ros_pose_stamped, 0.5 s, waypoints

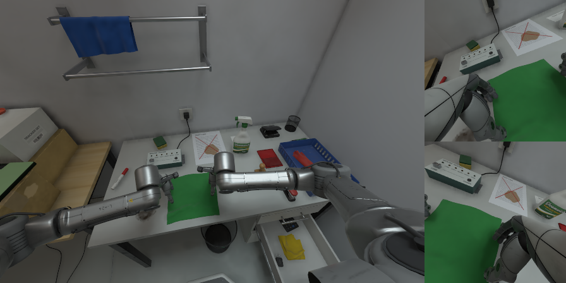R 527 -93 802, -29 22 -93, 92 -20 -33, 63, tips 12 11 134, 25 90 135, 7 90 135, -11 91 132. L 529 99 802, -26 -21 -94, -94 -17 29, 64, tips 12 -11 134, 25 -90 135, 7 -91 136, -11 -91 131. Base. Head -11 43. Camera 137 -17 1476, 72 -15 -68, -20 -98 0
right_pose: {position: {x: 0.5267, y: -0.0932, z: 0.8025}, orientation: {x: -0.772, y: -0.608, z: 0.047, w: 0.178}}
right_gripper: {position: 0.0630}
right_thumb: {thumb_x: 0.0121, thumb_y: 0.0112, thumb_z: 0.1341}
right_index: {index_x: 0.0246, index_y: 0.0904, index_z: 0.1353}
right_middle: {middle_x: 0.0066, middle_y: 0.0904, middle_z: 0.1351}
right_ring: {ring_x: -0.0113, ring_y: 0.0912, ring_z: 0.1315}
left_pose: {position: {x: 0.5289, y: 0.0993, z: 0.8024}, orientation: {x: 0.764, y: -0.623, z: -0.034, w: 0.164}}
left_gripper: {position: 0.0636}
left_thumb: {thumb_x: 0.0121, thumb_y: -0.0109, thumb_z: 0.1342}
left_index: {index_x: 0.0247, index_y: -0.0904, index_z: 0.1354}
left_middle: {middle_x: 0.0066, middle_y: -0.0910, middle_z: 0.1356}
left_ring: {ring_x: -0.0113, ring_y: -0.0912, ring_z: 0.1314}
base: {forward: 0.0000, left: 0.0000, turn_left: 0.000}
head: {pan: -0.200, tilt: 0.749}

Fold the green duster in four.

right_pose: {position: {x: 0.5421, y: -0.0852, z: 0.8009}, orientation: {x: -0.666, y: -0.739, z: 0.080, w: 0.070}}
right_thumb: {thumb_x: 0.0122, thumb_y: 0.0110, thumb_z: 0.1341}
right_index: {index_x: 0.0248, index_y: 0.0905, index_z: 0.1356}
right_middle: {middle_x: 0.0066, middle_y: 0.0906, middle_z: 0.1354}
right_ring: {ring_x: -0.0113, ring_y: 0.0913, ring_z: 0.1315}
left_pose: {position: {x: 0.5452, y: 0.0916, z: 0.8005}, orientation: {x: 0.655, y: -0.751, z: -0.065, w: 0.057}}
left_gripper: {position: 0.0640}
left_thumb: {thumb_x: 0.0122, thumb_y: -0.0107, thumb_z: 0.1342}
left_index: {index_x: 0.0247, index_y: -0.0902, index_z: 0.1354}
left_middle: {middle_x: 0.0066, middle_y: -0.0912, middle_z: 0.1356}
left_ring: {ring_x: -0.0112, ring_y: -0.0914, ring_z: 0.1314}
